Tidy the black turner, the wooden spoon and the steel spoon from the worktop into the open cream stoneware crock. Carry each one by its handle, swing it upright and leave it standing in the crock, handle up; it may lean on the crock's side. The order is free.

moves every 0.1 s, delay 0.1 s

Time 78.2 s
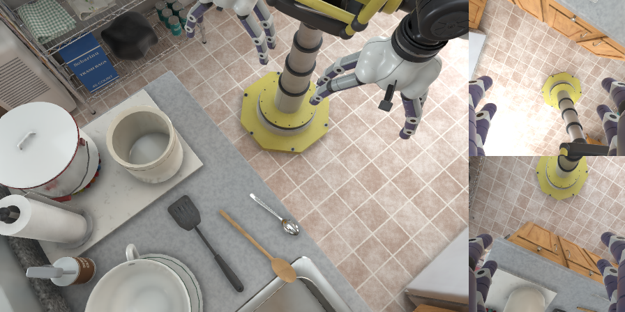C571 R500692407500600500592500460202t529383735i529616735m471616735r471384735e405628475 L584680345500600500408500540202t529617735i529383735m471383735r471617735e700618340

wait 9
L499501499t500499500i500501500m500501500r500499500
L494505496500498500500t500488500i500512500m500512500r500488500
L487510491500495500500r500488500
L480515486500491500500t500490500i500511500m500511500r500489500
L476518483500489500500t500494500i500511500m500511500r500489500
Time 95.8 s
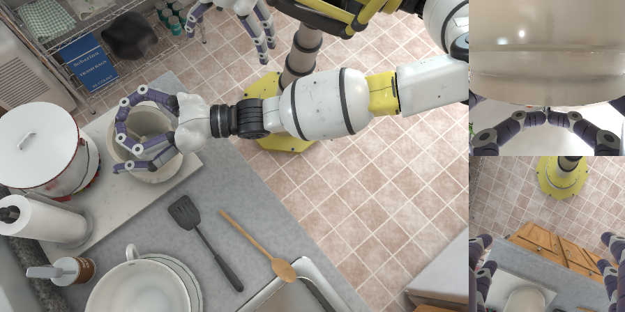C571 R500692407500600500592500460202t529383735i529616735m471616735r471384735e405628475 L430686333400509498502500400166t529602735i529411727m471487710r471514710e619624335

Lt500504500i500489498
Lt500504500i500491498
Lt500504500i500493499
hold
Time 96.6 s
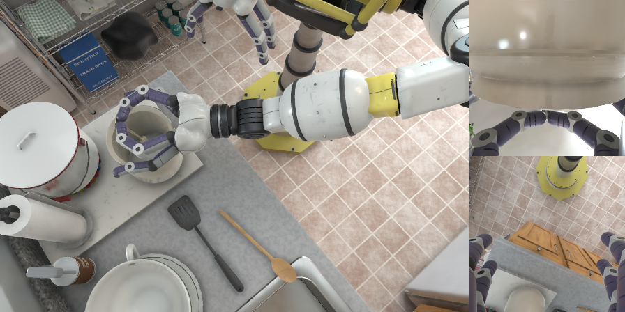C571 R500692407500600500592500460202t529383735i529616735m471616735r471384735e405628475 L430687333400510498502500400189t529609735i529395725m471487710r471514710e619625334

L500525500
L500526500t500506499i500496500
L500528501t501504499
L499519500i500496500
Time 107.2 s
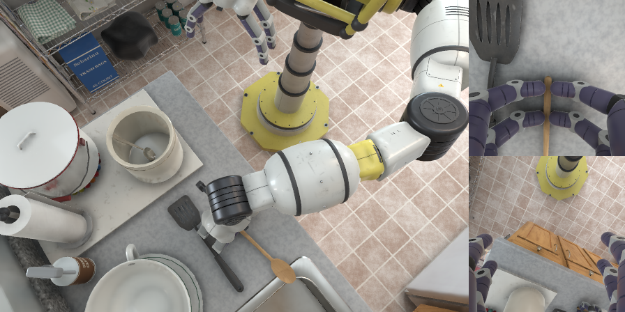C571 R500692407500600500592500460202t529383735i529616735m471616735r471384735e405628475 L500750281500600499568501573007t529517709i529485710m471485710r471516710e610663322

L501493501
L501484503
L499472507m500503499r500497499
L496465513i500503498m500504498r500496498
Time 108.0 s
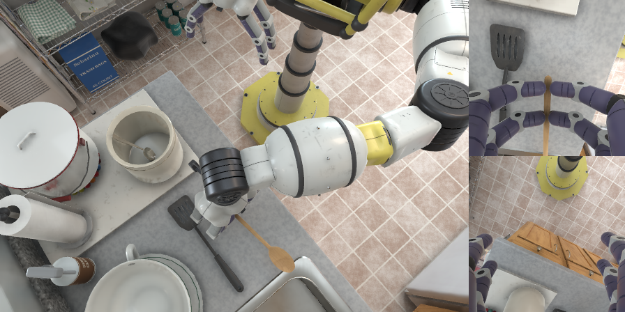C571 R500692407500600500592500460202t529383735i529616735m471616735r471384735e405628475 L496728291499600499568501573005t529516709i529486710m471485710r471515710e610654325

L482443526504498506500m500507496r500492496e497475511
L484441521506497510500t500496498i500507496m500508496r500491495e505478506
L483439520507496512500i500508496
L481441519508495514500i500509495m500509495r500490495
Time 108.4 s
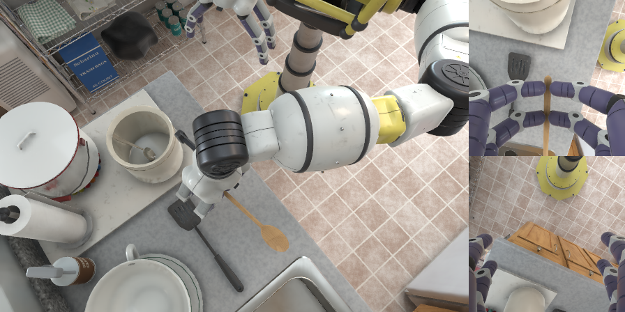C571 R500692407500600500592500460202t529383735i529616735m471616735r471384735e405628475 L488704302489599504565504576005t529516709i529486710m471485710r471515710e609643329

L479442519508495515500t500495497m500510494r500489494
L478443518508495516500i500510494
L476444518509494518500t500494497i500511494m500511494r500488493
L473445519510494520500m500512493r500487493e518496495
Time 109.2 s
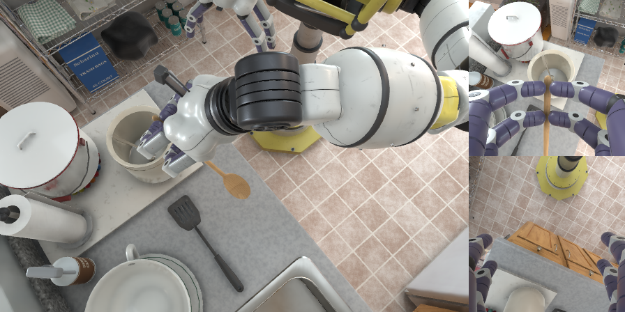C571 R500692407500600500592500460202t529383735i529616735m471616735r471384735e405628475 L466656319441579520545511589005t529516709i529486710m471485710r471515710e619636328

L467459519514491531500e535529479
L468464521515491532500t500491495i500516491m500516491r500483490
L469470523514491530500
L470477523513492528500i500517490m500517489r500482489
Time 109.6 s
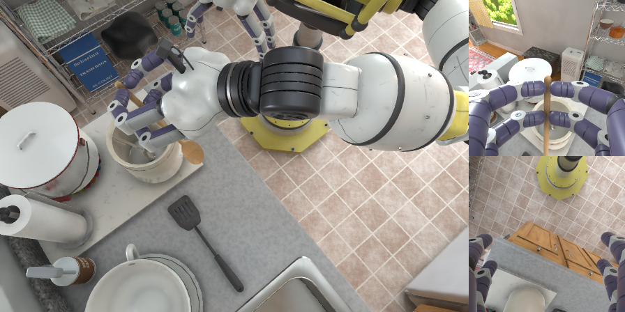C571 R500692407500600500592500460202t529383735i529616735m471616735r471384735e405628475 L451638328414546521528508596005t529516709i529486710m471486710r471515710e630644322

L470483525511494524500
L472488523508495520500t500490494i500518489m500519488r500481488
L475491522506497515500e494500501
L480494519503499509500
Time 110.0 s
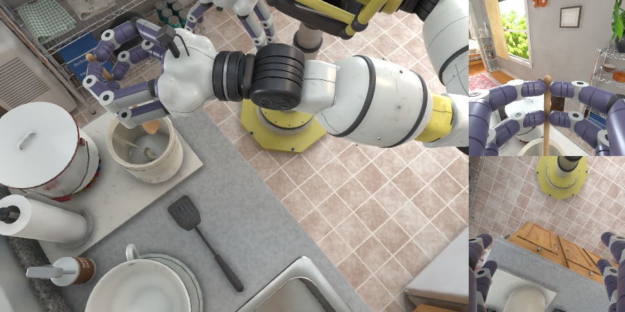C571 R500692407500600500592500460202t529383735i529616735m471616735r471384735e405628475 L438629338403517517517501599005t529516709i529486710m471486710r471515710e633650319

L484497512502500505500
L488500508501500502500
L493501504
hold
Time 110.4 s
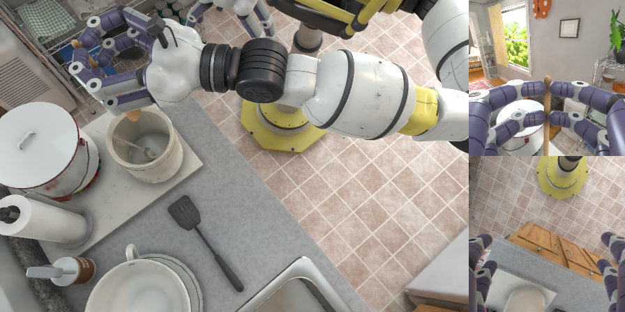C571 R500692407500600500592500460202t529383735i529616735m471616735r471384735e405628475 L432628343402511516516499599005t529516709i529486710m471486710r471515710e629648321

hold
hold
hold
hold
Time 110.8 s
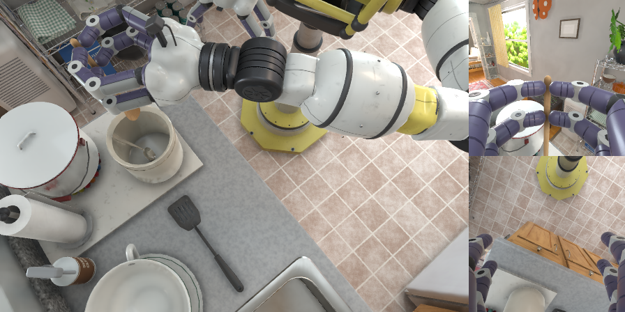C571 R500692407500600500592500460202t529383735i529616735m471616735r471384735e405628475 L431628343402511516516499599005t529516709i529486710m471486710r471515710e628647321

L499508500
L498517500500500499500
L496527500499500498500
L494533501499500497500
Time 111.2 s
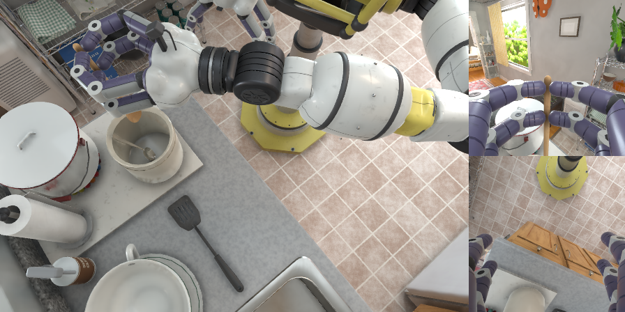C571 R500692407500600500592500460202t529383735i529616735m471616735r471384735e405628475 L431632343402511516516499599005t529516709i529486710m471486710r471515710e628648321

L491540502499500495500
L488544502500500493500
L486547502499500492500e487501503
L486547502499500492500
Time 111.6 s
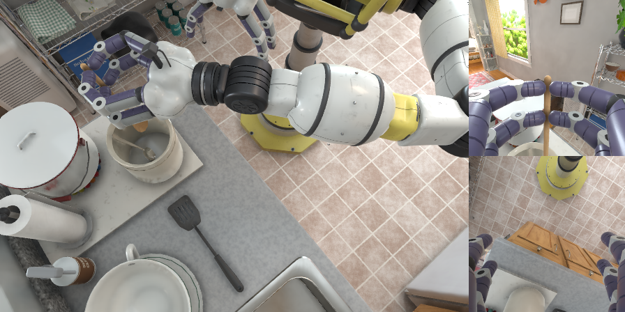C571 R500692407500600500592500460202t529383735i529616735m471616735r471384735e405628475 L427650344403519516517499599005t529516709i529486710m471486710r471515710e625651320

L488544503499499493500
L489543502499499493500
L491537501499499494500
L493534501499500494500
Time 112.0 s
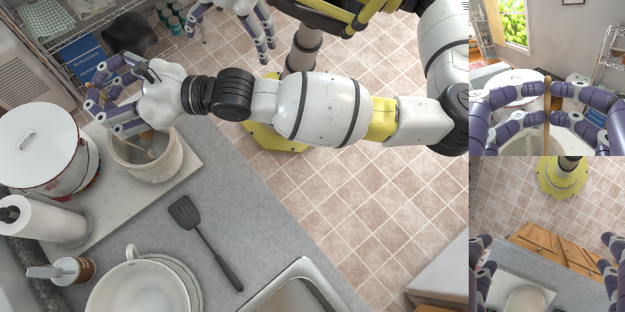C571 R500692407500600500592500460202t529383735i529616735m471616735r471384735e405628475 L422669345405528516516499599005t529516709i529486710m471486710r471515710e619653322

L495527500499500496500
L496522501499500497500
L498516501
L499512501
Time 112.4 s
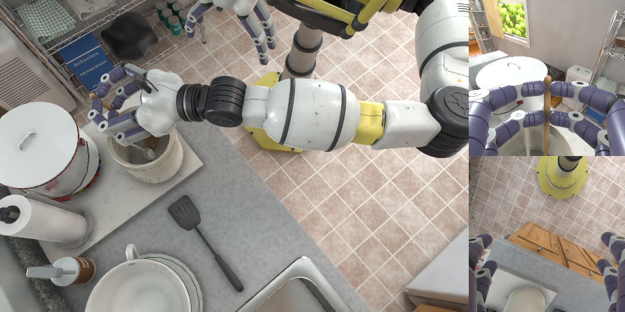C571 R500692407500600500592500460202t529383735i529616735m471616735r471384735e405628475 L420680345407533516517500599005t529516709i529486710m471486710r471515710e616656322

L500507500
hold
hold
hold
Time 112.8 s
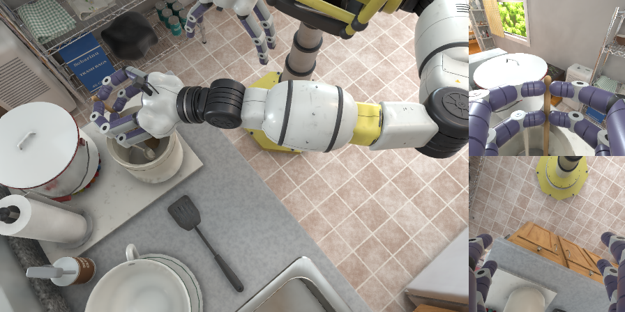C571 R500692407500600500592500460202t529383735i529616735m471616735r471384735e405628475 L419683345407533515516500599005t529516709i529486710m471486710r471515710e615657322

L501501499500499499500
L501503499501499499500
L501504500
L501505500
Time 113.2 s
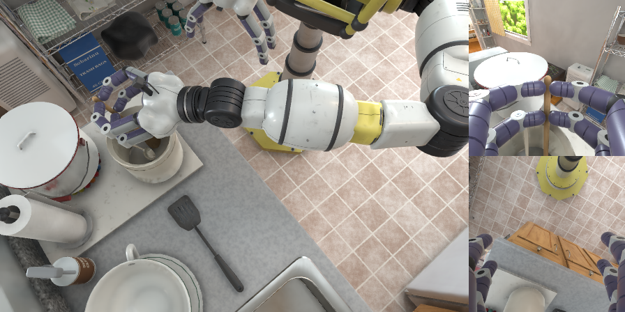C571 R500692407500600500592500460202t529383735i529616735m471616735r471384735e405628475 L420683345407534515515499599005t529516709i529486710m471486710r471515710e616656322

L500506500e501500500
L500505500e501500500
L500504500
L500500500
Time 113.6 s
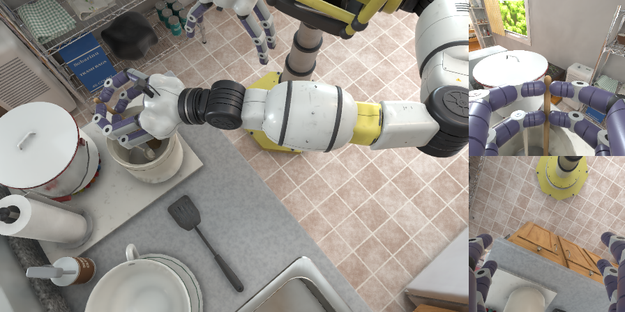C571 R500692407500600500592500460202t529383735i529616735m471616735r471384735e405628475 L420685345407533515515499599005t529516709i529486710m471486710r471516710e616656322

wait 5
Lt500492495i500514491m500515491r500484491
Lt500497498i500505497m500505497r500494497
L500500499t500501500i500499500m500499500r500501500
Lt500503500i500497500m500497500r500503500
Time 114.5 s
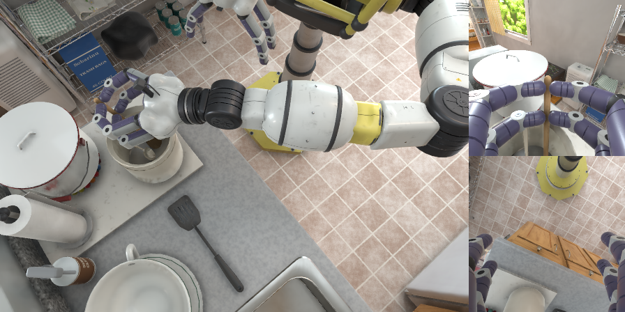C571 R500692407500600500592500460202t529383735i529616735m471616735r471384735e405628475 L420685345407534515515499599005t529516709i529486710m471485710r471515710e616656322

Lt500506500i500495500m500495500r500506500
Lt500513500i500485500m500486500r500514500
Lt500511501
Lm500491501r500508501
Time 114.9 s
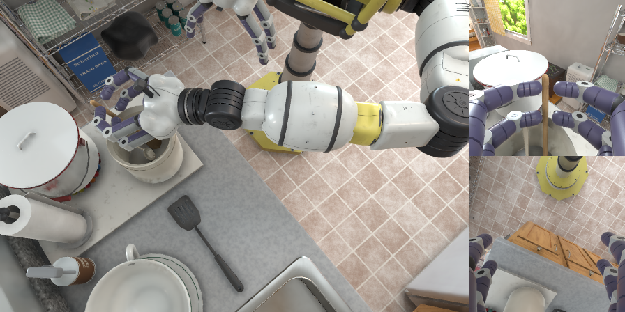C571 R500692407500600500592500460202t529383735i529616735m471616735r471384735e405628475 L420685345407534515515499599025t529526709i529476710m471476710r471525710e616656322

Li500497501
hold
hold
hold
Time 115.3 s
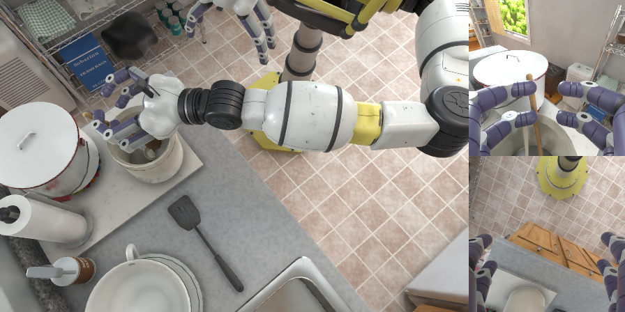C571 R500692407500600500592500460202t529383735i529616735m471616735r471384735e405628475 L420685345407534515515499599035t529530710i529470711m471471711r471530711e616656322

hold
hold
hold
L508496500
L517492499501499499500
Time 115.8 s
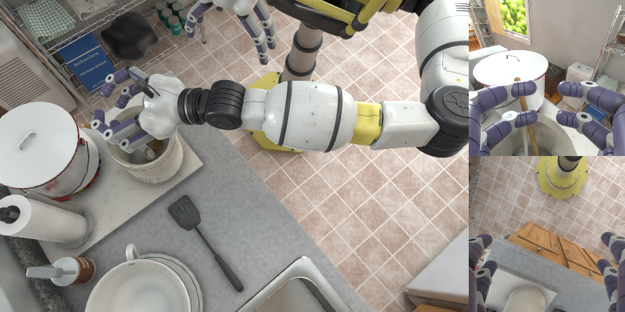C571 R500692407500600500592500460202t529383735i529616735m471616735r471384735e405628475 L420685345407534515515499599035t529530710i529470711m471471711r471530711e616656322

L527487495503495498500
L533486492506492497500
L537487484508489496500
L541493475510486495500e534443518
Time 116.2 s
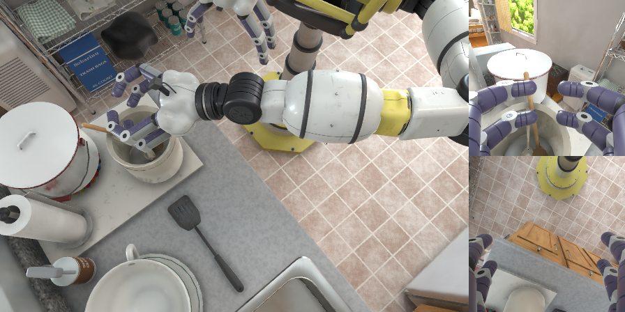C571 R500692407500600500592500460202t529383735i529616735m471616735r471384735e405628475 L432680342407534509507492599034t529530710i529470711m471471711r471530711e625643323

L540498468512484494500e532462512
L537503463513482493500e529487502
L537507458515479491500e525496499
L537508454517477491500e521491502
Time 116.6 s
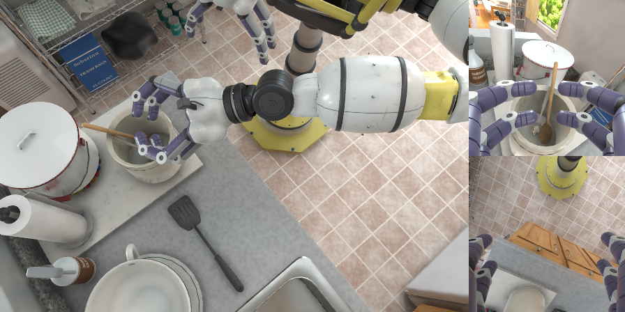C571 R500692407500600500592500460202t529383735i529616735m471616735r471384735e405628475 L448680327409541493482475595034t529530710i529470711m471471711r471530711e640628327

L538505455518476491500e517486506
L538506454518474491500e512484508
L538507453518474490500e507485508
L536506455518474490500e501486508
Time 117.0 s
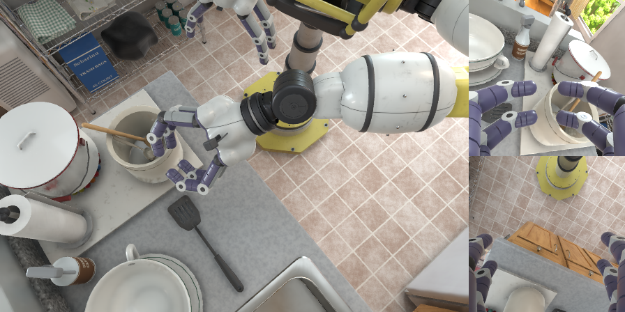C571 R500692407500600500592500460202t529383735i529616735m471616735r471384735e405628475 L464683307420555476448455573034t529530710i529470711m471471711r471530711e648624328

L535505456518474490500e496488508
L535506456518473490500e491491507
L535508454519473490500e487494505
L534510453519474490500e482497503
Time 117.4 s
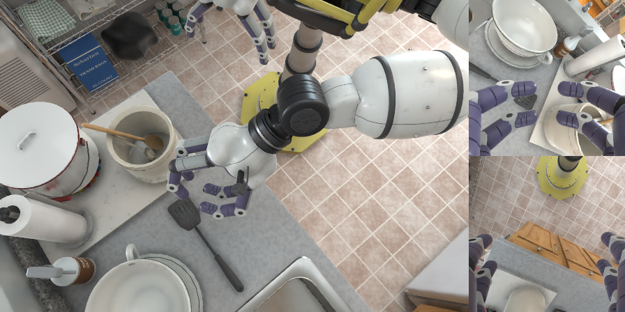C571 R500692407500600500592500460202t529383735i529616735m471616735r471384735e405628475 L480686287438571467422448534034t529530710i529470711m471471711r471530711e649620330

L532515453518474491500
L531522452518474490500
L526533454517475491500
L521540456516476491500
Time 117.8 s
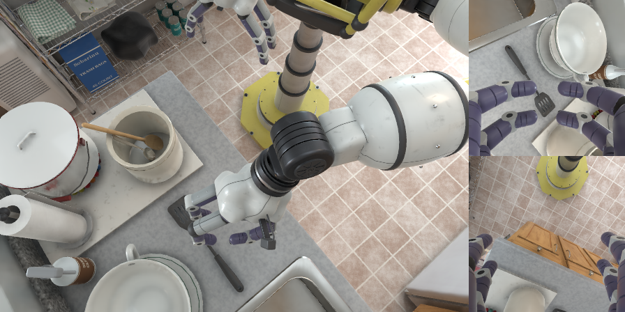C571 R500692407500600500592500460202t529383735i529616735m471616735r471384735e405627475 L494693267459586471411455489034t529530710i529470711m471471711r471530711e642622330

L515548461515477491500
L507551468513480492500
L501554475511482493500
L497552481508485495500
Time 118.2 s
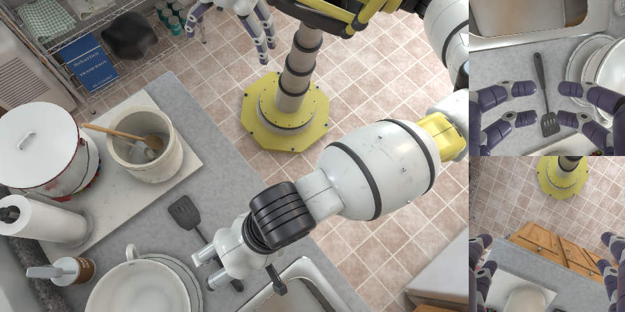C571 R500692407500600500592500460202t529383735i529616735m471616735r471384735e406627475 L501713252477596482417471453034t529530710i529470711m471471711r471530711e624635327

L496547486505489496500
L495541489502494497500
L495535491
L496530493
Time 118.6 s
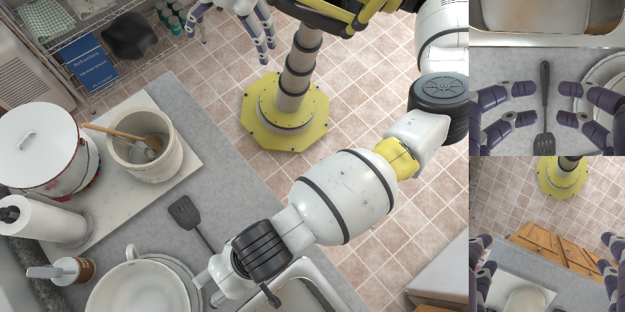C571 R500692407500600500592500460202t529383735i529616735m471616735r471384735e405627475 L500731246483598488423480440034t529530710i529470711m471471711r471530711e609650327

L497523495e496509499
L497517497499500500500e495506500
L498511499
hold
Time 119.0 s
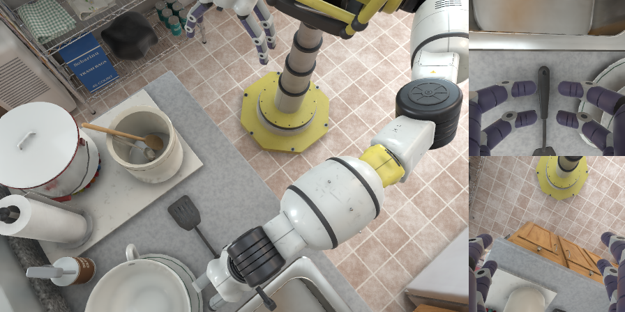C571 R500692407500600500592500460202t529383735i529616735m471616735r471384735e405628475 L499740243484598488423480440034t529530710i529470711m471471711r471530711e606656327

hold
hold
L499501500
L501507498
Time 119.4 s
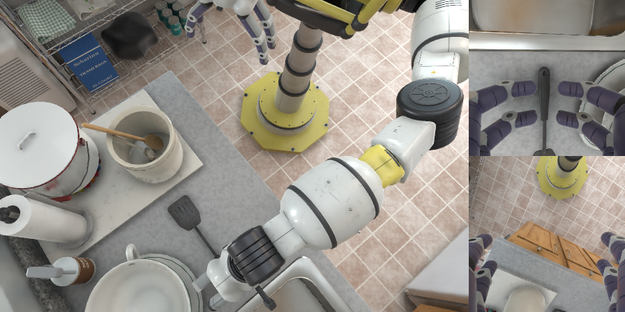C571 R500692407500600500592500460202t529383735i529616735m471616735r471384735e405628475 L499740243484598487423479440034t529530710i529470711m471471711r471530711e606656326

L502512497
L503516496
L502516497
L501512499500500501500
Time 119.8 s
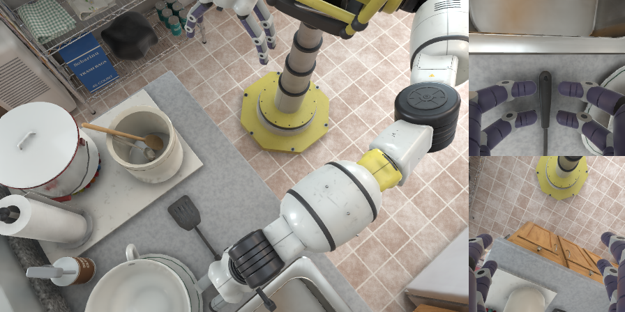C571 R500692407500600500592500460202t529383735i529616735m471616735r471384735e405628475 L500746242484598487423479440034t529530710i529470711m471471711r471530711e606658326

L500507500
L500504500
hold
hold
Lt500493500i500505500m500505500r500495500
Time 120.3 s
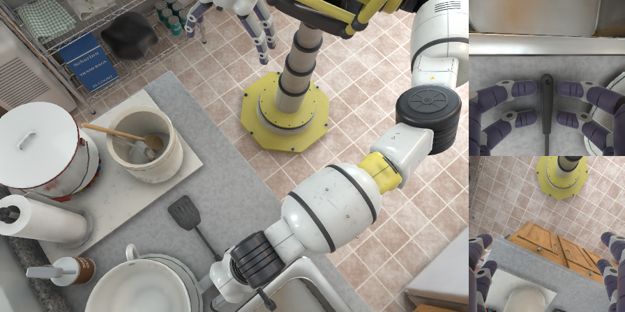C571 R500692407500600500592500460202t529383735i529616735m471616735r471384735e405628475 L500748242483598487423479440034t529530710i529470711m471471711r471530711e607659325

hold
Li500505500m500505500r500495500
Lt500497500i500505500m500505500r500495500
Li500505500m500505500r500495500
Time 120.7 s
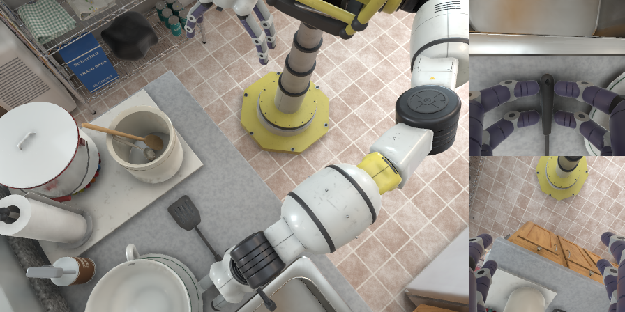C571 R500692407500600500592500460202t529383735i529616735m471616735r471384735e405628475 L500748242483598487423479440023t529523710i529475710m471475711r471525711e607660325

Lt500498500i500505500m500505500r500495500
Lt500497500i500501500m500505500r500499500
Lt500499499i500503498m500503498r500496498
Lt500494496i500511494m500510494r500488494
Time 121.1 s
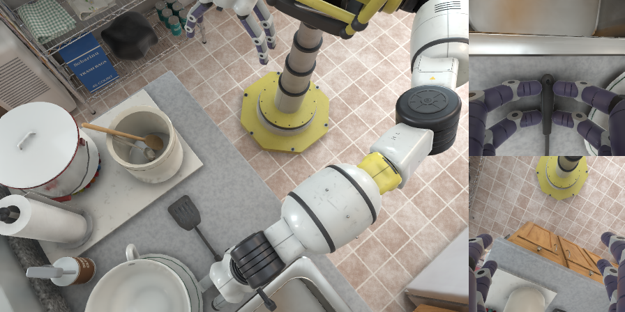C571 R500692407500600500592500460202t529383735i529616735m471616735r471384735e405628475 L500748242483598487423479440017t529522711i529479711m471480711r471522711e607660325

Lt500489493i500518490m500517490r500481490
Lt500487492i500520489m500519489r500479488
Li500519490m500517491
hold
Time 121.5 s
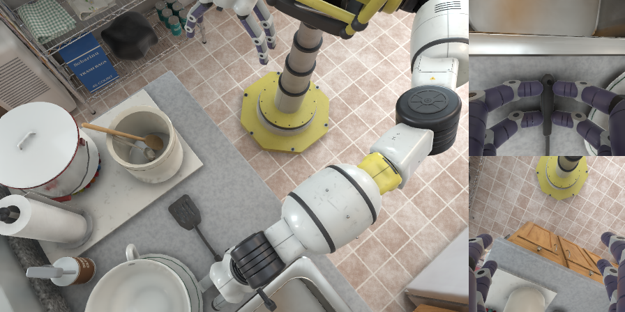C571 R500692407500600500592500460202t529383735i529616735m471616735r471384735e405628475 L500748242483598487423479440015t529522711i529481709m471482709r471520711e607660325

Lt500487491
hold
L501496501
L501489504
L502479507
L503470511
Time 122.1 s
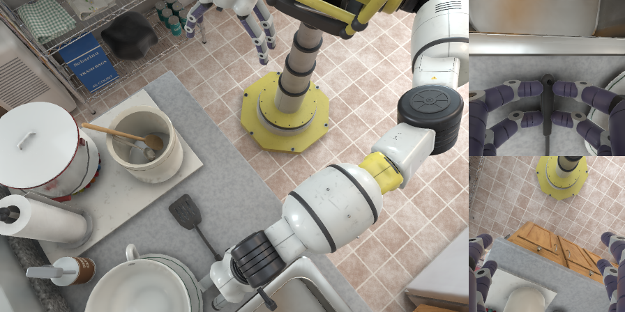C571 R500692407500600500592500460202t529383735i529616735m471616735r471384735e405628475 L500747242483598487423479440015t529521711i529481709m471482709r471520711e608658325

L505461514
L505455517
L502448516498503500500e512465509
L495441512491509501500
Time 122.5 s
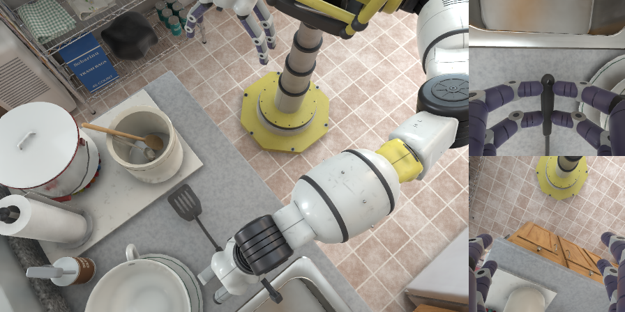C571 R500692407500600500592500460202t529383735i529616735m471616735r471384735e405628475 L502732248483597486423478440015t529521711i529481709m471482709r471520711e614648325

L488438510486514502500
L484437509483516503500i500518491m500516493
L483438509482516503500
L483439511482516504500
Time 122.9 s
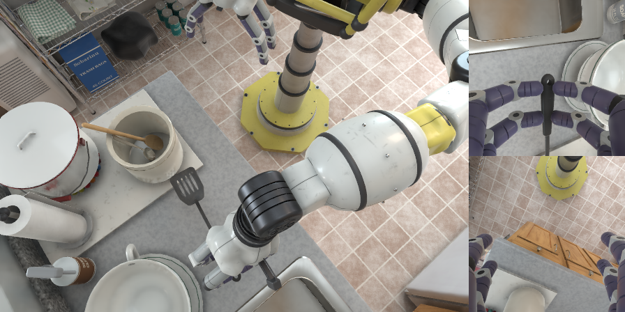C571 R500692407500600500592500460202t529383735i529616735m471616735r471384735e405628475 L498707252477593471415466459015t529522711i529481709m471482709r471520711e622630330

L482440515482517504500e525467514
L482442517481517504500e525468515
L480443521481517504500e524471515
L479446525482517505500
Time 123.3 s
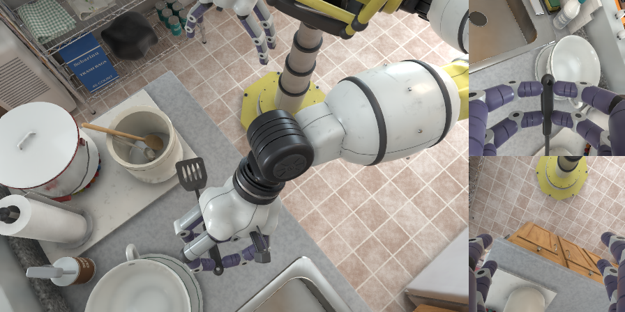C571 R500692407500600500592500460202t529383735i529616735m471616735r471384735e405628475 L490681256464581453411455492015t529521711i529481709m471482709r471520711e631616336

L478448527482517504500
L478451529482516504500t500486490
L475452533482517504500
L475456536483517504500e514483513
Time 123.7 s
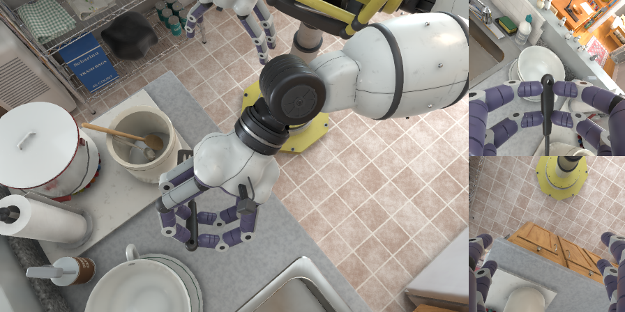C571 R500692407500600500592500460202t529383735i529616735m471616735r471384735e405628475 L480658267447564444416453526015t529521711i529481709m471482709r471520711e639606342

L474460538483516504500
L473463541482516505500
L471467543482516505500
L470470545482517504500
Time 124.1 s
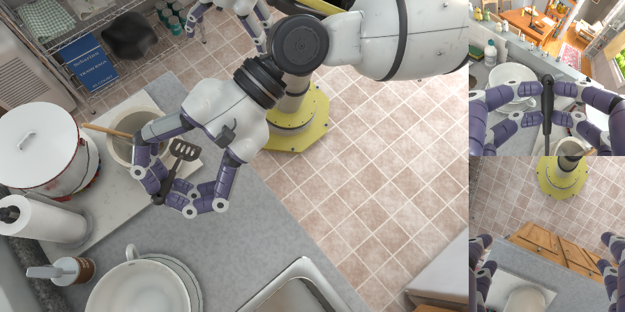C571 R500692407500600500592500460202t529383735i529616735m471616735r471384735e405628475 L468640283431545443427461556015t529521711i529481709m471482709r471520711e643599348

L469474546482517504500e500496504
L469479546483517504500i500517492r500479487e498500500
L469484546483516504500e495506494
L472488541485514504500e493512489
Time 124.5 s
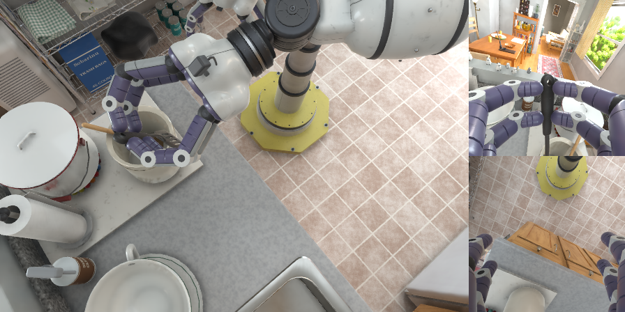C571 R500692407500600500592500460202t529383735i529616735m471616735r471384735e405628475 L455627304417527451445476580015t529521711i529481709m471482709r471520711e642597350

L474492537487513504500e491516486
L476495532489511503500e490517485
L479497526491509503500e489517486
L481500521493507502500
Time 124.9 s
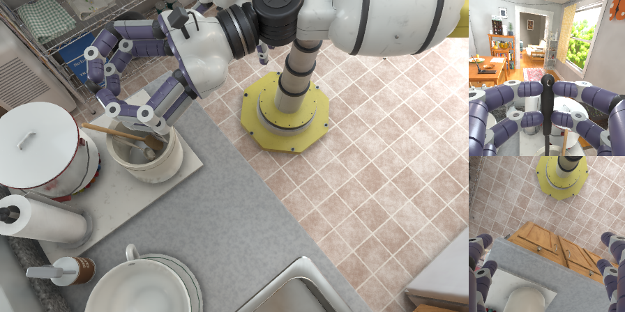C571 R500692407500600500592500460202t529383735i529616735m471616735r471384735e405628475 L444622321409515462461492592015t529521711i529481709m471482709r471520711e638600348

L483500515496505502500
L486500509
L491500504t500486489m500515493
L496500502
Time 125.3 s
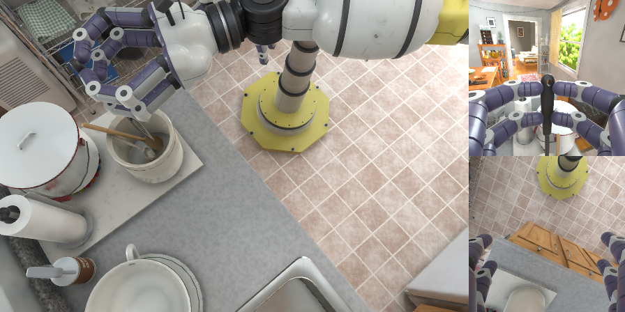C571 R500692407500600500592500460202t529383735i529616735m471616735r471384735e405628475 L437622328406511467467498594015t529521711i529481709m471482709r471520711e633604346

hold
L500500499500501500500
hold
hold
